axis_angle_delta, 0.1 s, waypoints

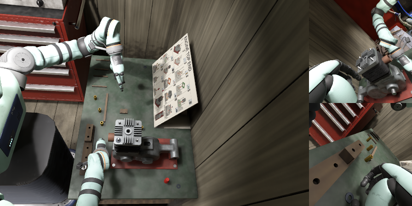R 403 2 800, 0 4 -100, 0 100 4, 17, tips 14 18 91, 14 60 91, 5 36 63. L 473 187 1082, 8 -20 -98, -37 91 -21, 41, tips 12 -2 105, 12 -76 105, 5 -36 62. Base. Camera 512 -331 1797, 12 51 -85, 99 -2 13

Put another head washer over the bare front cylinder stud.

right position: 0.0 -0.1 -1.6; rotation: -0.98 -0.08 -0.16 0.1; gripper: 1.7; thumb: 0.0 0.1 -0.1; index: 0.0 0.0 0.0; middle: 0.0 0.0 0.0
left position: 0.0 0.0 0.0; rotation: 0.58 0.62 0.52 0.7; gripper: 4.2; thumb: 0.0 0.0 0.0; index: 0.0 0.0 0.0; middle: 0.0 0.0 0.0
base: 0.0 0.0 0.0
